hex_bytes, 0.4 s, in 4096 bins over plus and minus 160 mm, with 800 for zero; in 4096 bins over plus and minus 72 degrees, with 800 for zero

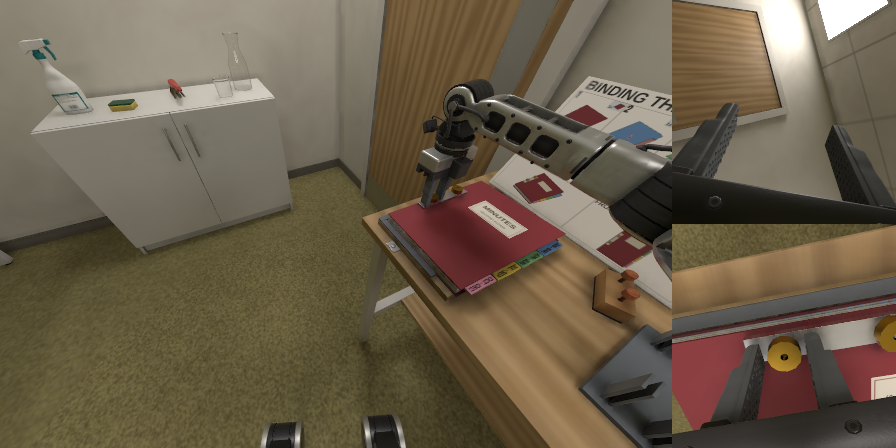R 229 348 440, 0 100 0, 88 0 47, 33. L -401 23 207, 39 -62 68, -21 -78 -59, 70. Base. Camera 413, 0 71 71, 100 0 0

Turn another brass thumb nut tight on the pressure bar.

7FF7FF80780B7FE250B258008008008008008005C2800800800
